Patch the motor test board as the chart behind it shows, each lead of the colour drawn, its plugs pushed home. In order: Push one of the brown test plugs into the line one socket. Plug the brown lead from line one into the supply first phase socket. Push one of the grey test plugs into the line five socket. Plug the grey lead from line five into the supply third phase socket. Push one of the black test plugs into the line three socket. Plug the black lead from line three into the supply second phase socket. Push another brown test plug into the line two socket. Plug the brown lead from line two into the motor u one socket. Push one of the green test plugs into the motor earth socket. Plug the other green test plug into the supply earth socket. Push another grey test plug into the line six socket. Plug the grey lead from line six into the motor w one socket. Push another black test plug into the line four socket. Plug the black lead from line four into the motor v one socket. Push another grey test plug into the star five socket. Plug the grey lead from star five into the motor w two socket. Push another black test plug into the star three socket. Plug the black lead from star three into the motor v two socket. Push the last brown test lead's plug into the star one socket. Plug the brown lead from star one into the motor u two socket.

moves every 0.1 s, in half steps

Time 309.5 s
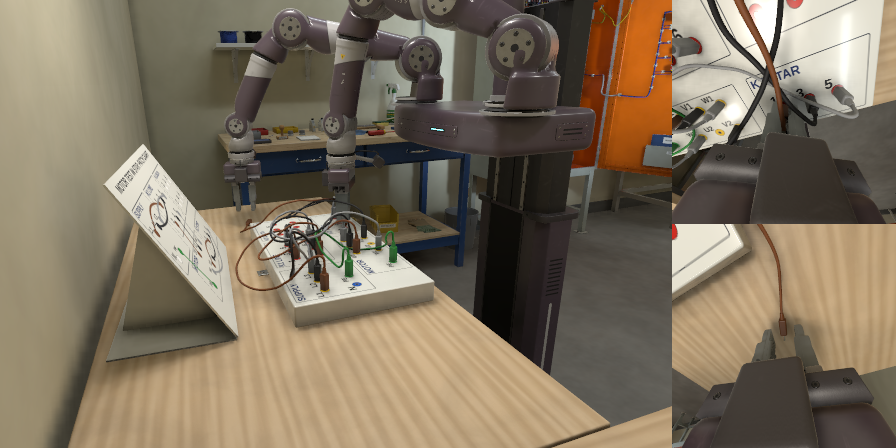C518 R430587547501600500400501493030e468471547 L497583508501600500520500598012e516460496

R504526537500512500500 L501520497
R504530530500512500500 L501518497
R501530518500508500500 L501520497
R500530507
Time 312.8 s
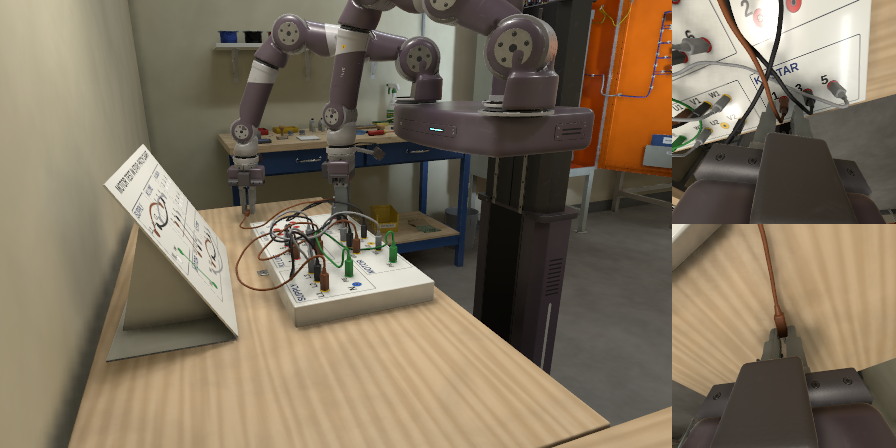C518 R431588553496600503400496501012e468472550 L497576508501600500520500598024e517455495

R529414475514494519500 L503426493
R544418457505494523500 L501424486506500499516
R555426441491494520500 L501424474514500496500
R564432433480494517500 L502426461523500495500
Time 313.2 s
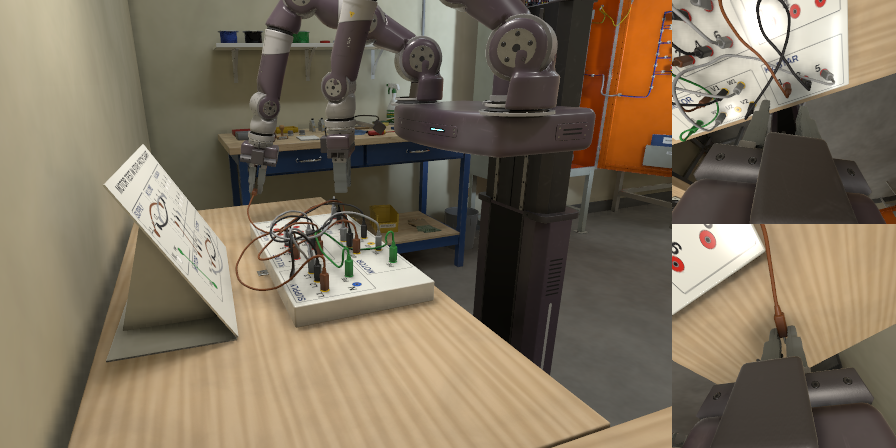C518 R439571544480598503402481496012e476452544 L497560504502600507520492598040e522442487

R573434427472496515500 L503430447529500494500
R578436424464500515500 L501432441534500494500
R579438422458502512500 L502430438534500494500
R579444422454502509500 L502430438534500494500
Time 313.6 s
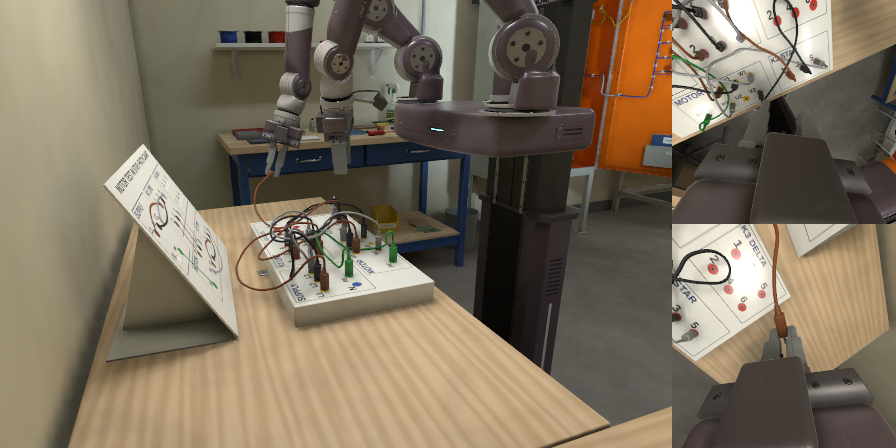C518 R454557529470593479405470504012e486437542 L497545492506595531519469593040e526431469

R580454421454502505500 L502430438534500494500
R581468418452500499500e517494501 L501436443533500492500e509488457
R585482416450500491500 L499446452528502492500e503490444
R588490414448500485500 L495468468523502495500
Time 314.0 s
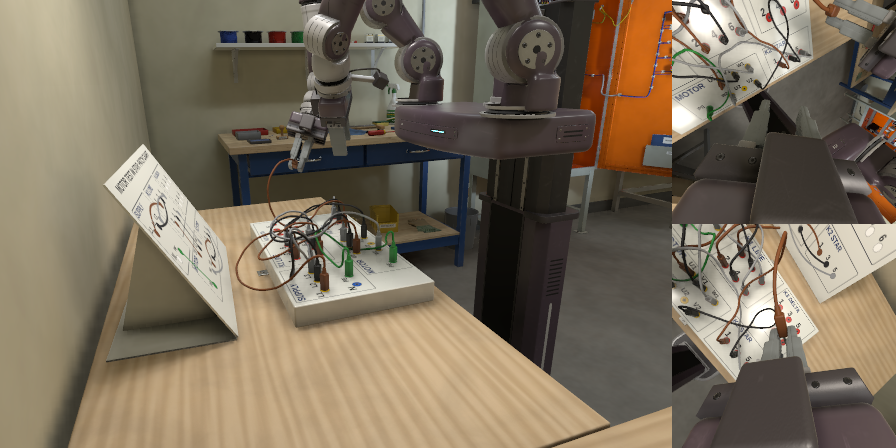C518 R471551512472581449404476515012e490434542 L496533481510585551517448584040e530427454

R591492414447500483500 L491492489515500498500
R588494418451498481500 L491512508507500496500
R580494428454498479500 L490522518
R562496444464498482500 L493522519
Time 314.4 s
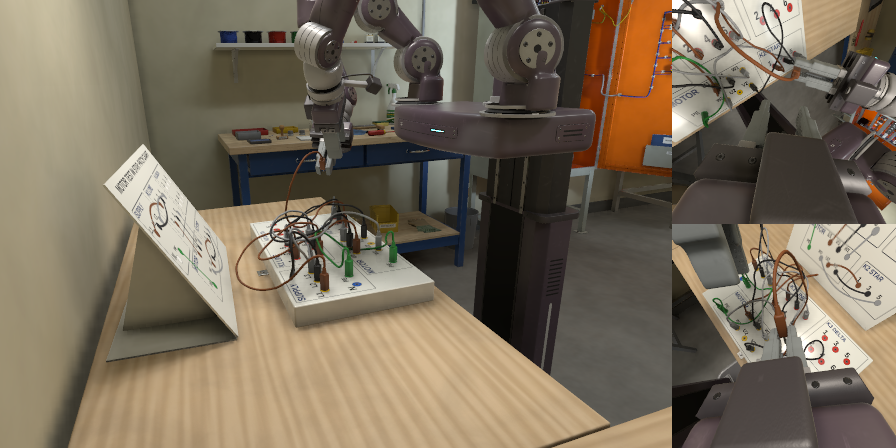C518 R488550496482564425402496520012e483444538 L494535483512582555516443581040e526430452

R541496463475498490500 L497516514
R524498481487500494500 L500508507501500502500
R514500492493500497500 L501502502
hold
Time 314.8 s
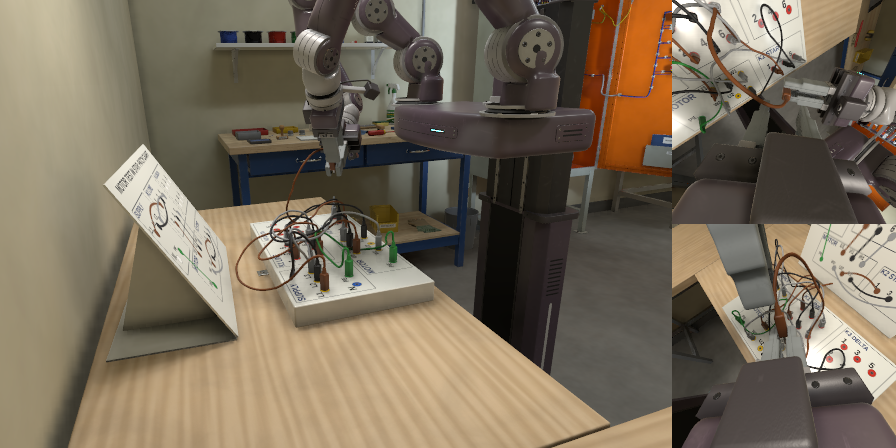C518 R493549492485557420402502520012e479451536 L493537484511582556516443581040e524431453

R502500499
Re531488500
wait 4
R504500500
R505500501
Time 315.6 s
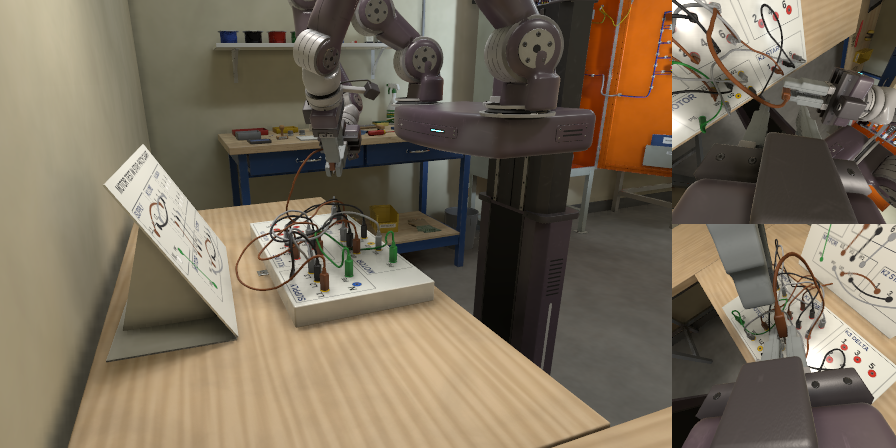C518 R492550492485557420402502520012e479451536 L493537484511582556517443581040e524431453

Re532490502
Re532488502
hold
Re491502496 L501500502e488496500
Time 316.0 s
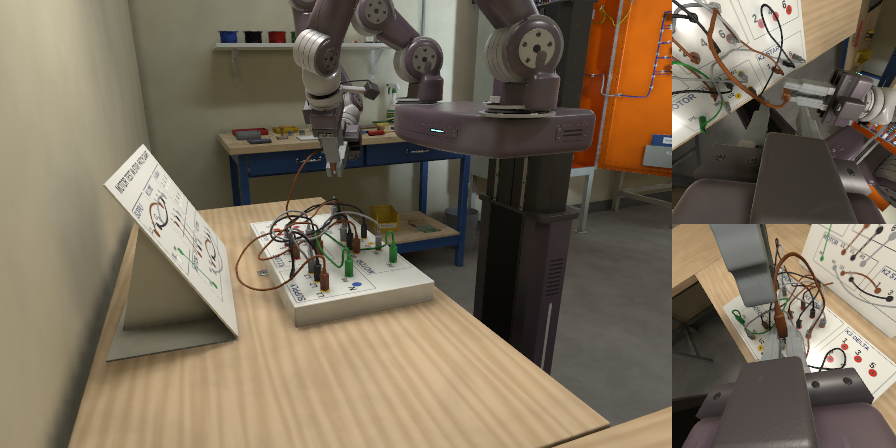C518 R493550492485557420402502520012e479452536 L493537484511582556516443581040e524431453

L500504504
L498512508497500499500
L496522516496500500500
L493528523494500501500
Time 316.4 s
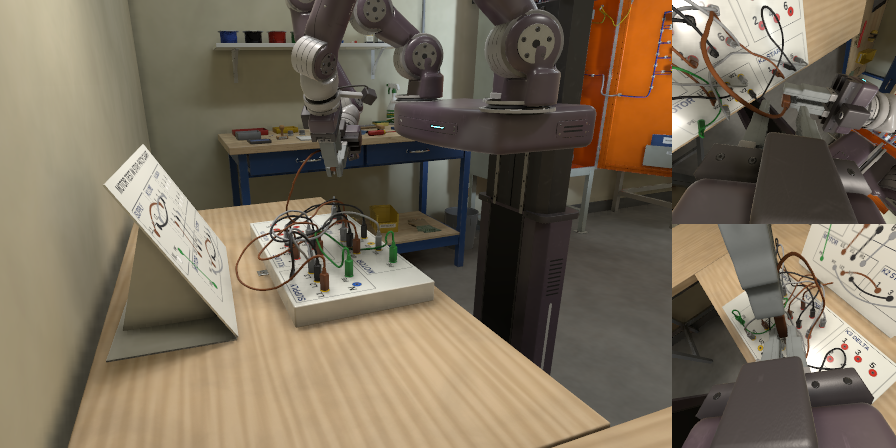C518 R493550492485558420402502520012e478452536 L492541487512583554517445582040e521432455

L496528524
L499524517
L500514512498500501500
L501508506
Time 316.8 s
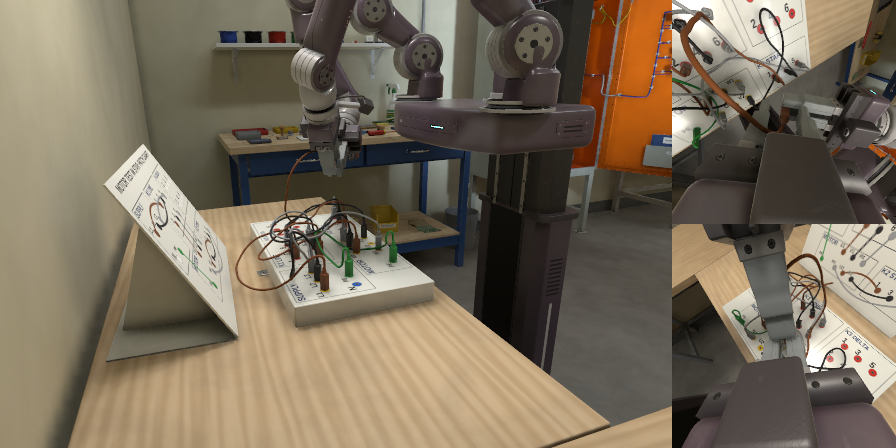C518 R493550492485557420402502520012e478452536 L491545490511584552517447583040e518436458

hold
hold
hold
L502500499500500500460
hold
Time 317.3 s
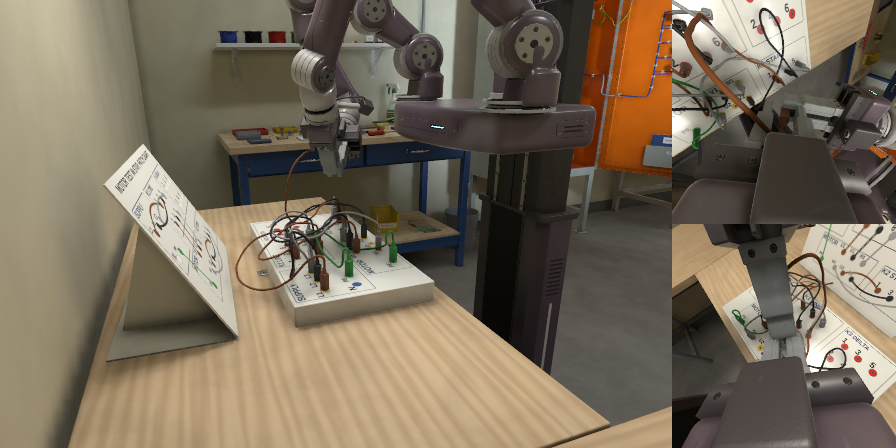C518 R493550492485557420402502520012e478452536 L491546490512584552517446583017e518436458

hold
L503500498
hold
hold
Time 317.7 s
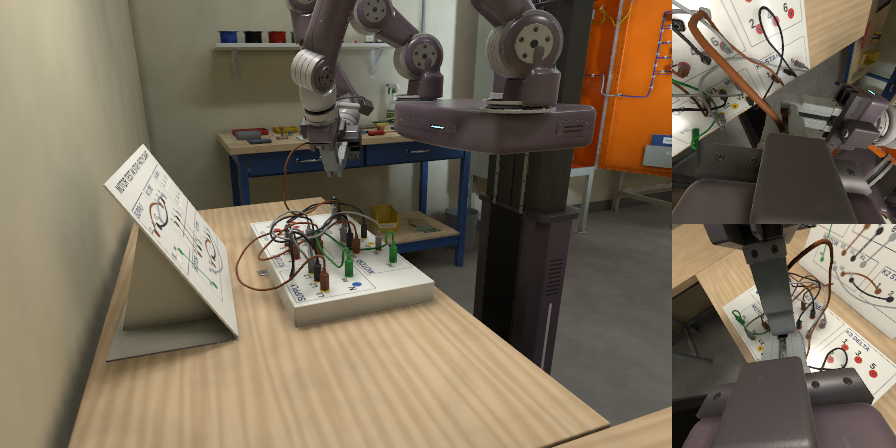C518 R493550492485557419402502520012e477452536 L491545491512584553517446582012e518436458

hold
R503498501503500501518
hold
hold
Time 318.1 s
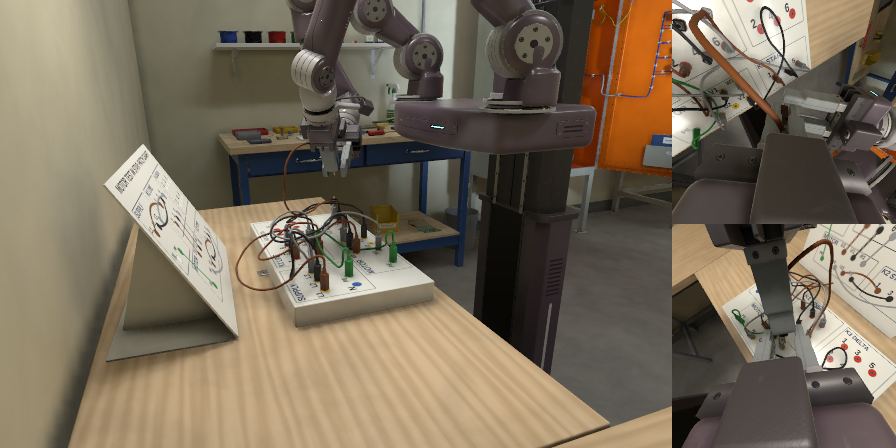C518 R493550492485558420402501520030e478452536 L491546490511584552517447583012e518436458

R502498499500500500500
R503496501
R503492510
R504486521 L503500498
R495484543506508499500e521468550 L511506495494500501500e497502499
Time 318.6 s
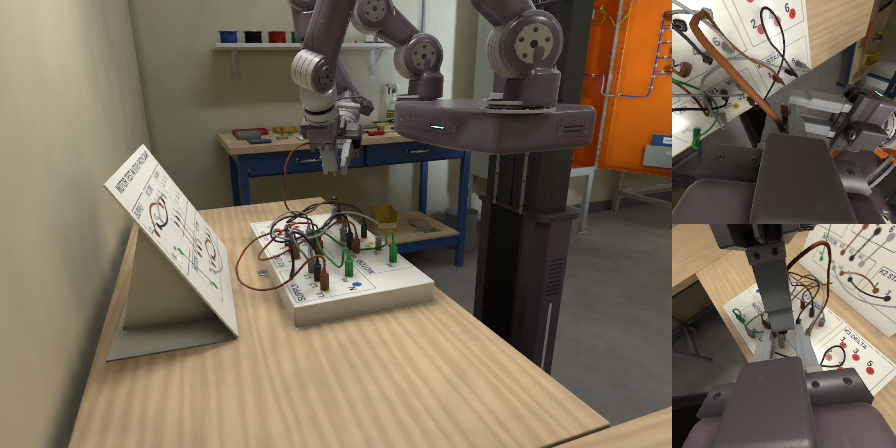C518 R493548494485558420402501520030e478450539 L491546490511584552517446583012e518436458

R483486564513516499500e537452561 L522514489483500503500e508488514
R463494586525530499500e553444557 L539526479465500507500e519482528
R448506599533540496500 L553538468452500510500e525482541
R452516609536550490500 L563552462445500510500
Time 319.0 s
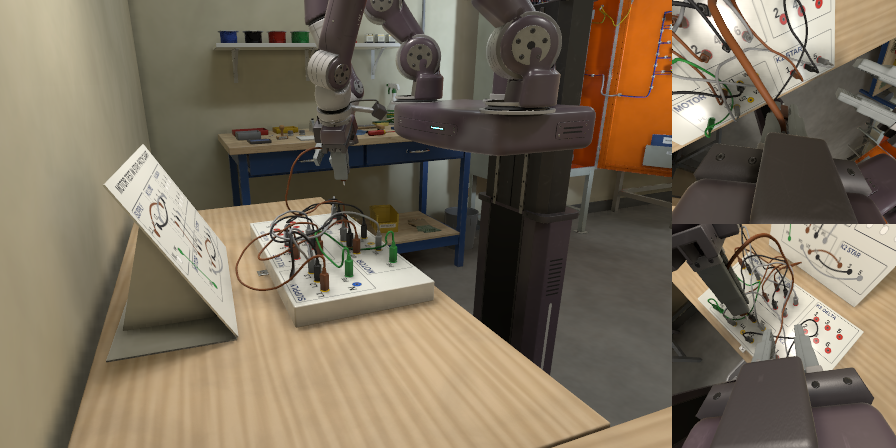C518 R486547511471569434408498538030e487440551 L498551486508594533519466592012e521433463

R464524613536556483500 L562562460445500510500
R482542609535556474500 L552568466457500510500
R498558597531552470500 L538570477472500508500
R502570576525544471500 L526564484484500505500
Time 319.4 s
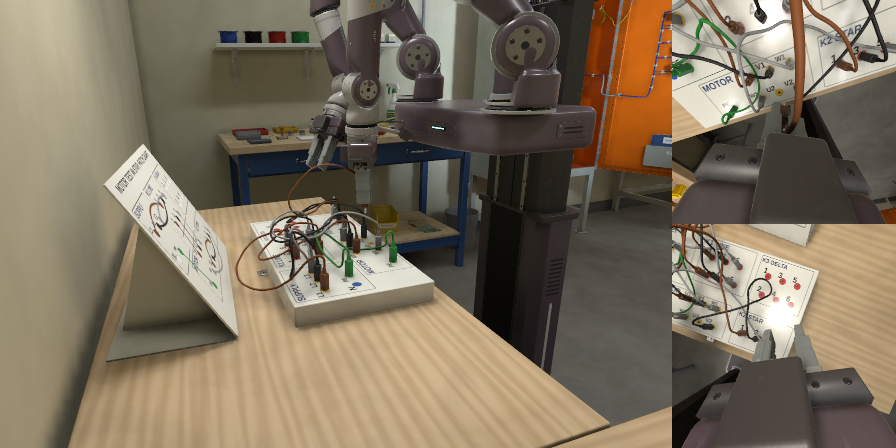C518 R481556533465587465428499569030e490437556 L508565480502600503520497598012e519439475

R499574557519534474500 L515552491492500502500
R499560536513520483500 L509534495
R500540519508510490500 L505518497
R502518508 L503506498
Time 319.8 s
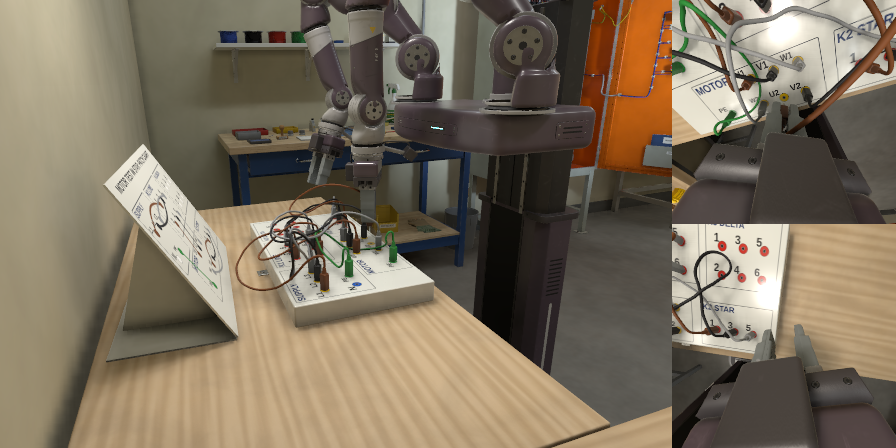C518 R480569542472594478440501580030e484446557 L510574479501600499520500598012e518447477

R504504502503502498500
hold
hold
hold
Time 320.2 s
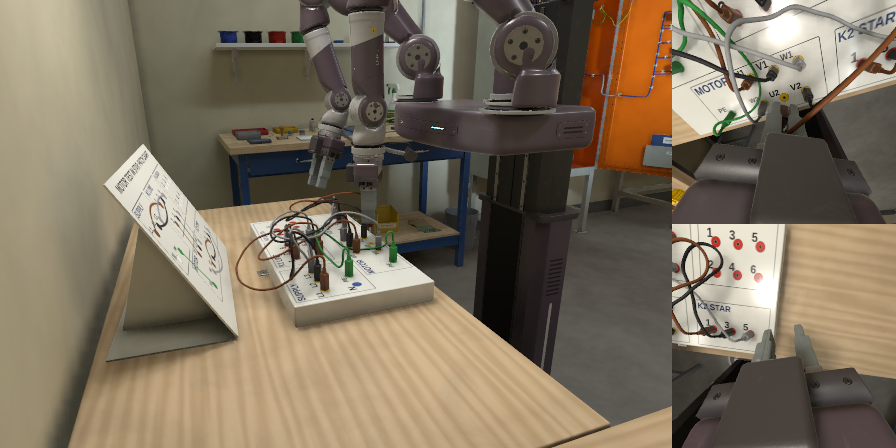C518 R480569542473594480441500581030e483447556 L510574479501600499520500598012e518448477

Re536494497
Re536494497
L504506500
L506518499
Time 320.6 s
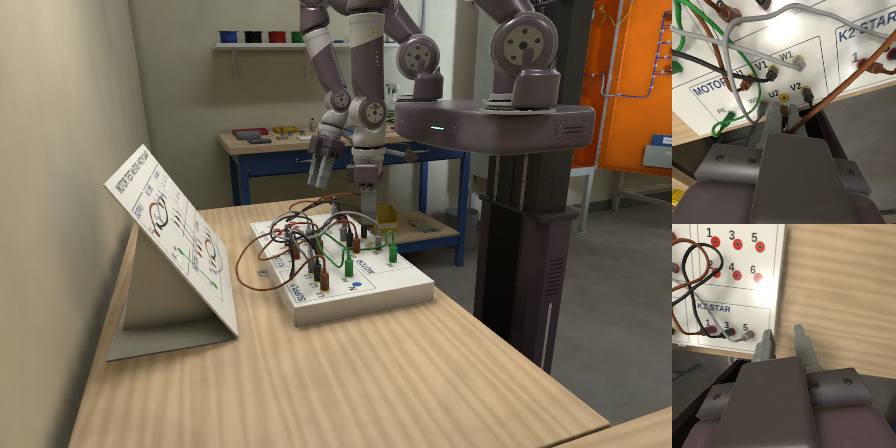C518 R480569542473594480441500581030e483447556 L510575479501600499520500598012e518448477

L506524499
L503524498
L502520499
L499516498
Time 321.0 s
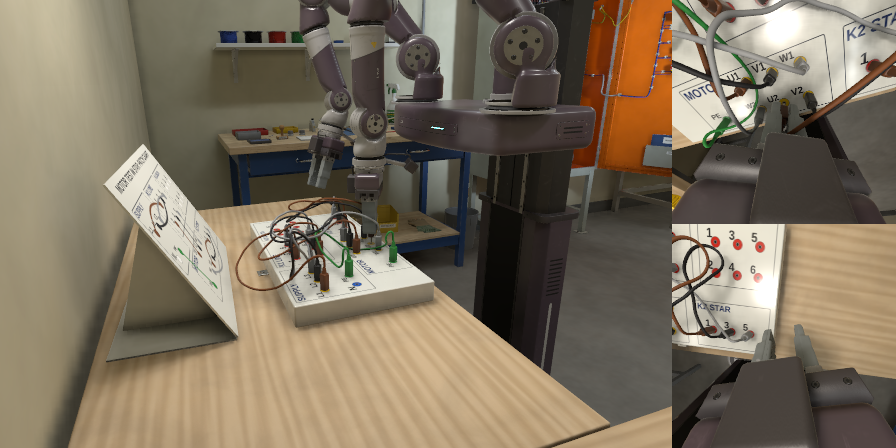C518 R480569542473594480441500581030e483447556 L511581479501600499520500598012e518454477

L500510500
L502506499
hold
L501502497
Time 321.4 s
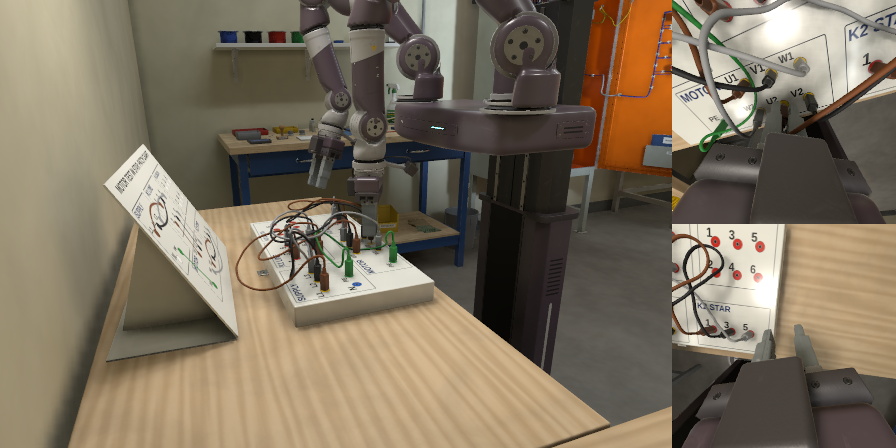C518 R480569542473594480441500581030e483447556 L511582479501600500520500598012e518455477

hold
hold
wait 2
L502510499
L502518499
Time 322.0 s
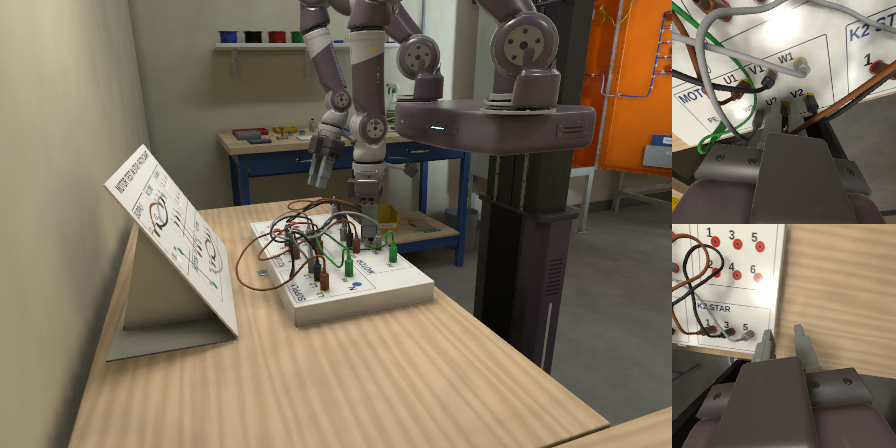C518 R480569542473594480441500581030e483447556 L511583479501600499520500598012e518456477

L502520499
L502520499
L502520499
hold
L502518499
hold
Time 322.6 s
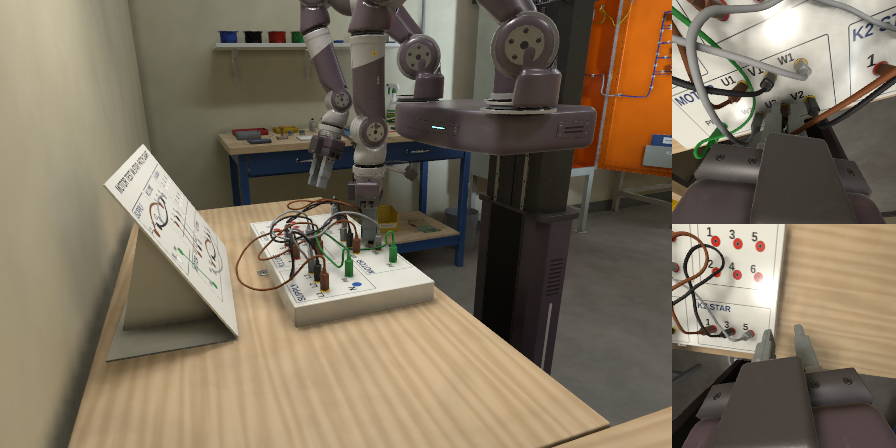C518 R480569542473594480441500581030e483447556 L511584479500600500520500598012e518458477

hold
L502508499
L502500499
L502498499
hold
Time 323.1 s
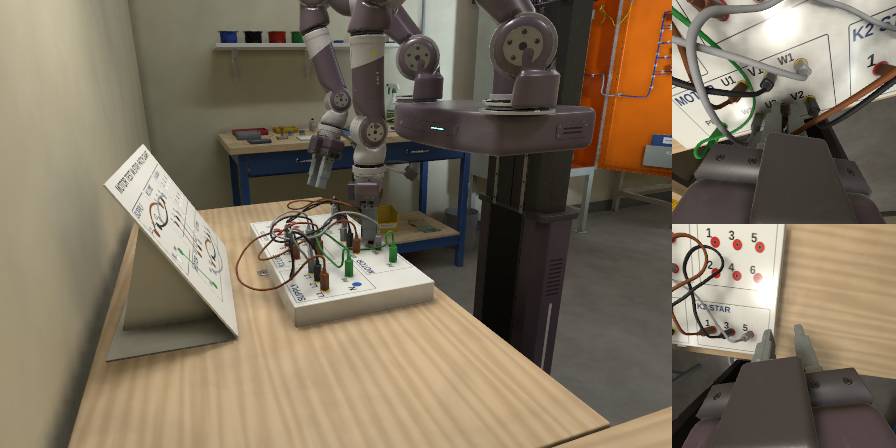C518 R480569542473594480441500581030e483447556 L511584479501600500520500598012e518457477

hold
hold
L502498499501500502512
hold
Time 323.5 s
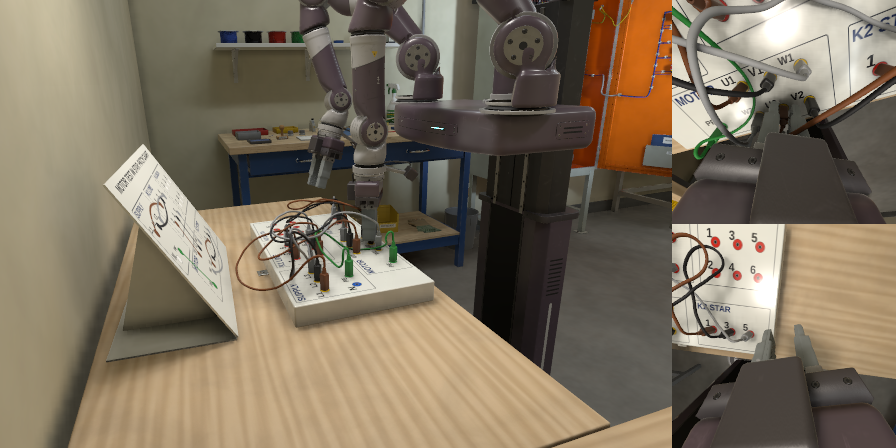C518 R480569542473594480441500581030e483446556 L511584479500600500520500598024e519458476

hold
L504498500
L504496500
L502488499
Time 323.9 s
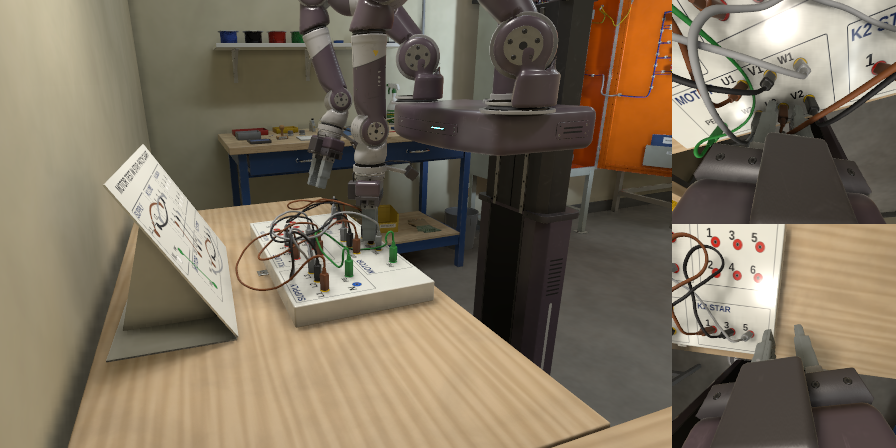C518 R480569542473594480441500581030e483447556 L511583479500600500520500598024e520457476

L502476499
L502452499
L502436499
L503442498
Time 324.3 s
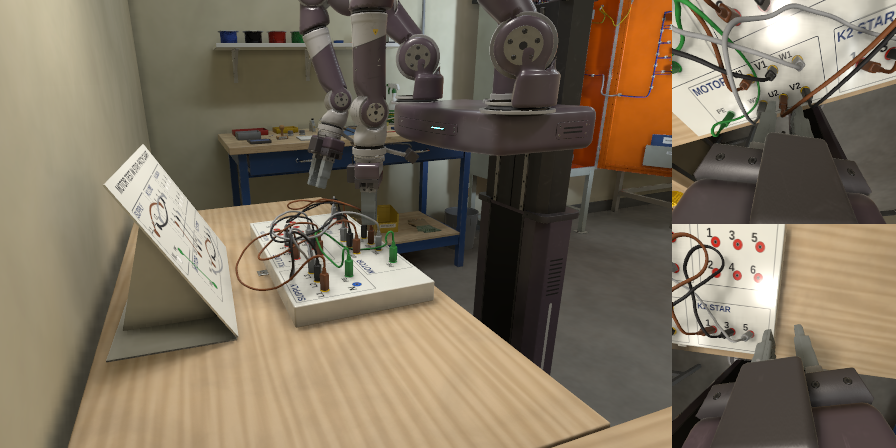C518 R480569542473594480441500581030e483447556 L511573479500600500520500598024e520448476

L503456498
L503464498
L503466498
L502466499
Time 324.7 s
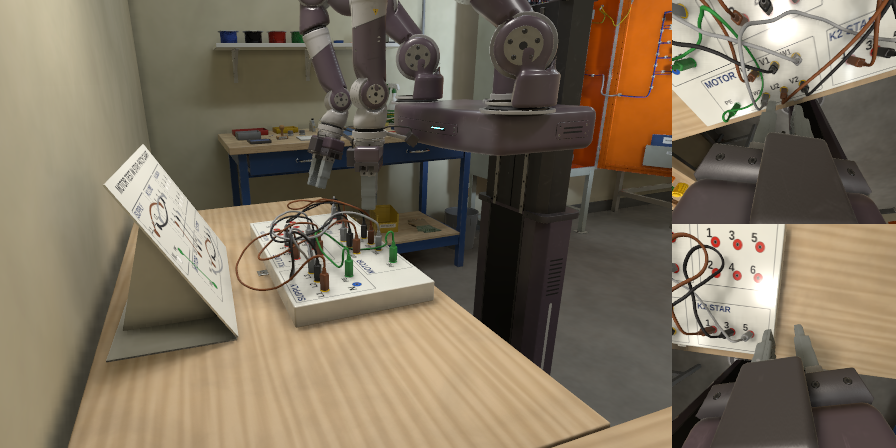C518 R480569542473594480441500581030e483447556 L511565479500600500520500598024e520439476

L504464495
L507456481500500500500
Re498502501 L508448463501500502500e530454461
L506462433501500506500e529466440
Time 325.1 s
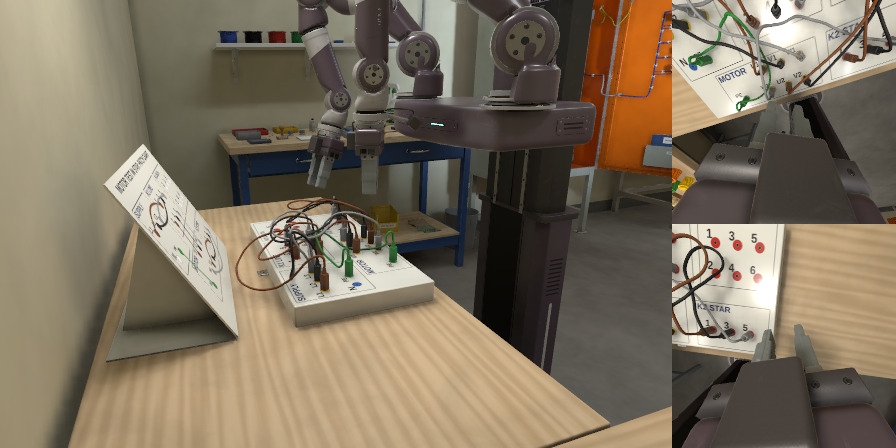C518 R480569542473594480441500581030e482447556 L511557476499600501520499598024e522431472

L514484400500498512500e520484418
L515500386502494515500
L516516380505492516500
L515514378503486520500
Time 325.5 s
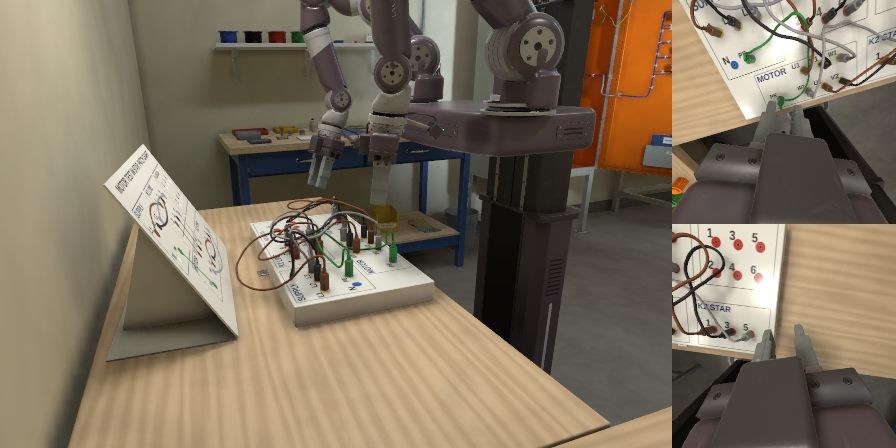C518 R480569542473594480441500581030e484446556 L514557451488599504515498599024e524430452

L520514380500482523500
L528518385498480524500
L532528391497480523500
L530538407497482518500
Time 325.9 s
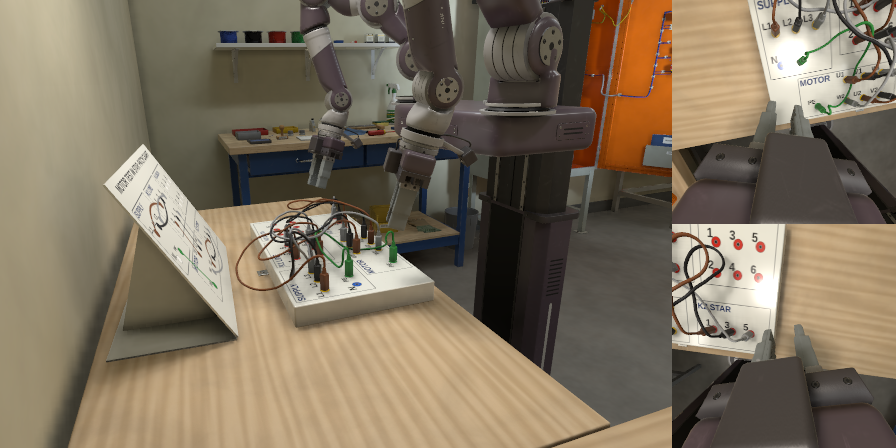C518 R480569542473594480441500581030e483447556 L519562428471596502502499600024e528436425

L524544424498486515500
L515538451496492509500
L509526473
L505514490
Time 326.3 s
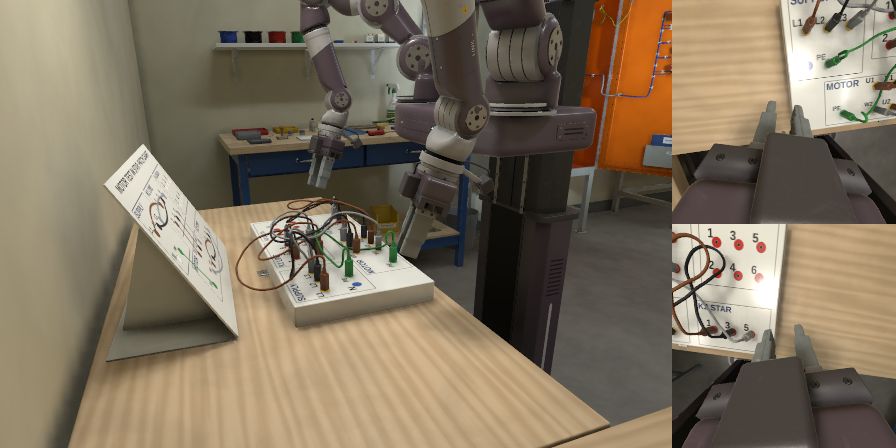C518 R480569542473594480441500581030e483447556 L522569418466594499497500600024e532446409

L502504496498500501500
L502500499
hold
hold
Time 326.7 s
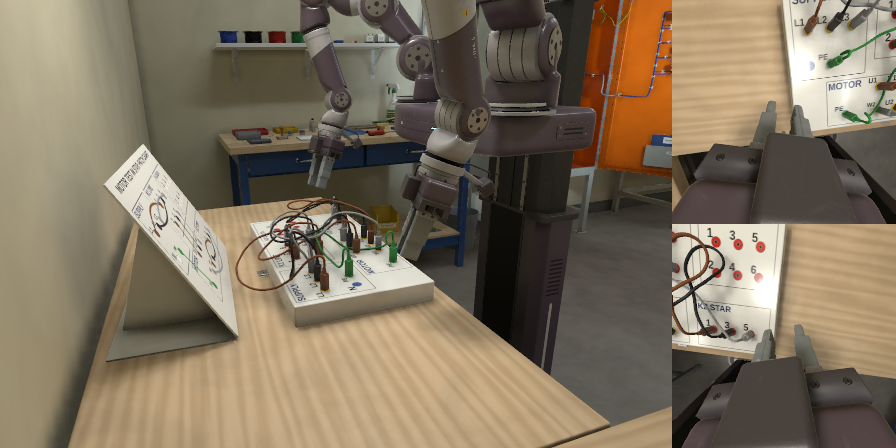C518 R480569542473594480441500581030e483447556 L522569418466594499497500600024e532447408

hold
hold
hold
hold
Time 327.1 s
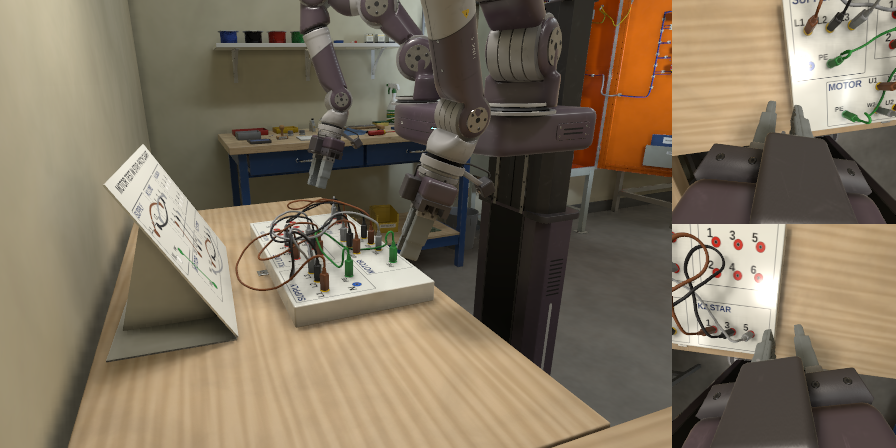C518 R480569542473594480441500581030e483447556 L522569418466594499497500600024e532447408

hold
hold
hold
hold
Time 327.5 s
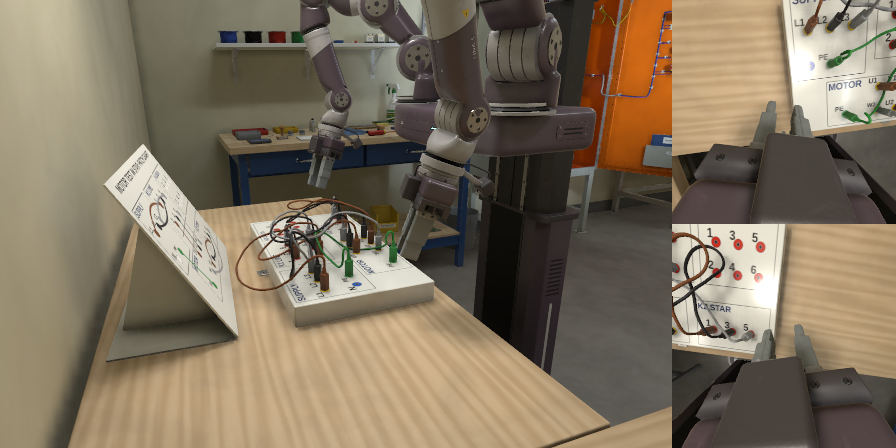C518 R480569542473594480441500581030e483447556 L522569418466594499497500600024e532447408

done
